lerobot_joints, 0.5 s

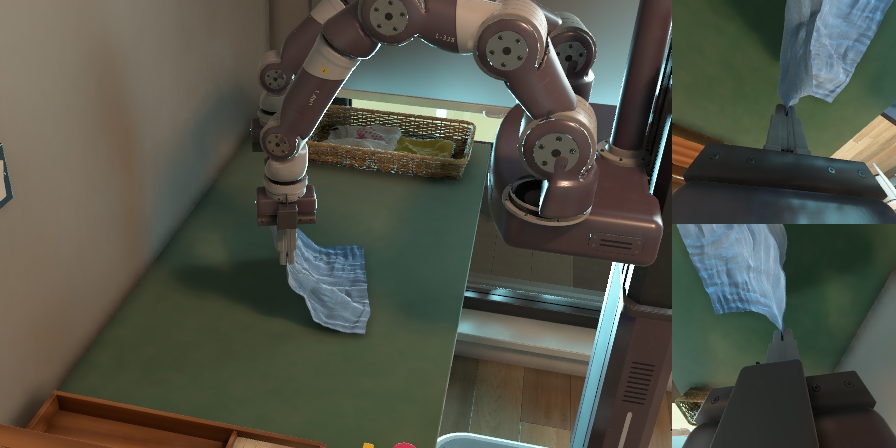R joints -14 62 1 73 0 44 -95, 559 -62 950, 1 0 -100, 94 34 1, 2. L joints -1 32 36 83 0 29 111, 469 181 948, 0 0 -100, -94 -34 0, 3. Torso joints 805. Base. Camera 127 1312 1744, 19 -83 -53, -97 -24 2
{"right_j1.pos": -14.4, "right_j2.pos": 61.9, "right_j3.pos": 1.0, "right_j4.pos": 72.8, "right_j5.pos": -0.4, "right_j6.pos": 43.8, "right_j7.pos": -95.2, "right_grip.pos": 2, "left_j1.pos": -1.2, "left_j2.pos": 31.9, "left_j3.pos": 35.8, "left_j4.pos": 82.9, "left_j5.pos": -0.3, "left_j6.pos": 29.5, "left_j7.pos": 111.4, "left_grip.pos": 3, "t1.pos": 805.0, "forward.pos": 0.0, "left.pos": 0.0, "turn_left.pos": 0.0}

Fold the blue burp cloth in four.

{"right_j1.pos": -14.6, "right_j2.pos": 71.2, "right_j3.pos": 0.0, "right_j4.pos": 63.0, "right_j5.pos": -0.1, "right_j6.pos": 42.2, "right_j7.pos": -95.4, "right_grip.pos": 0, "left_j1.pos": 0.2, "left_j2.pos": 42.4, "left_j3.pos": 34.1, "left_j4.pos": 74.1, "left_j5.pos": -0.4, "left_j6.pos": 29.2, "left_j7.pos": 110.1, "left_grip.pos": 0, "t1.pos": 805.0, "forward.pos": 0.0, "left.pos": 0.0, "turn_left.pos": 0.0}
